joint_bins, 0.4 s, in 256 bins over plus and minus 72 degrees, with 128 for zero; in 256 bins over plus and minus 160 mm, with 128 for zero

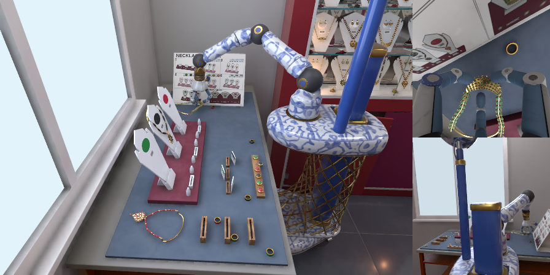R joints 49 59 46 79 -50 59 -113, 584 -228 915, 4 -8 -100, -51 86 -9, 38, tips 0 -24 132, 24 12 132, -26 14 131. Torso joints 585. Base. Camera 457 1184 1602, 5 -83 -55, -100 -6 -1

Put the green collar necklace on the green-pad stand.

136 119 134 141 131 115 147 41 128 128 128 128 128 128 128 128 128 128 128 128 128
